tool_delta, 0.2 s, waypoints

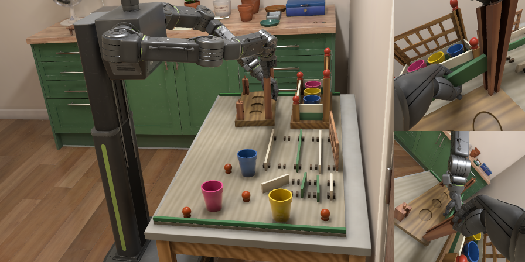R 215 672 1899, 3 100 4, 16 -5 99, 1, tips 11 33 104, 19 42 102, 5 51 104, -9 36 47, -19 35 43. L 233 805 1980, -7 93 -36, -98 0 19, 0, tips 13 -50 98, 17 -68 108, 4 -33 102, -10 -57 102, -23 -57 92. Base. Camera 910, -4 43 90, 99 10 0

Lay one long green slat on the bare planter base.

R501499510501501500499t503512496i500502501m500493499r500500500l500500500 L502499499500507498500t503489493i500500500m500500499r500500500l500500500 B500500500
